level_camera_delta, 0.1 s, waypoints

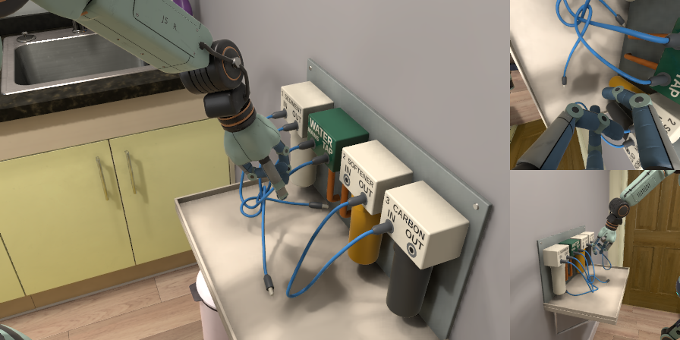R 27 535 706, 39 92 5, 91 -37 -16, 31, tips 0 29 102, 18 10 146, -18 10 147. Camera 1564, -1 58 82, 100 2 0

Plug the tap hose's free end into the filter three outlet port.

R490520480501519505501t500500499i501500500m500500500
